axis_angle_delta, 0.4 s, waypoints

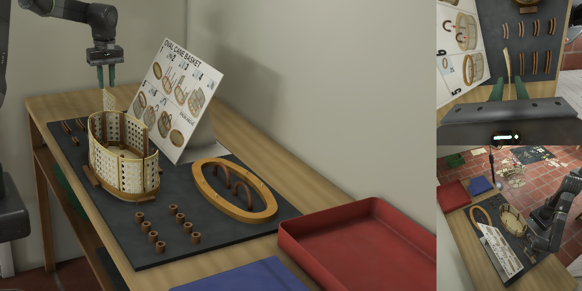R 521 238 154, 0 0 -100, -100 2 0, 24. Base. Camera -58 -1510 824, 45 78 -44, 87 -49 4

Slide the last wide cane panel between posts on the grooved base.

position: 0.0 0.0 -5.2
base: 0.0 0.0 0.0
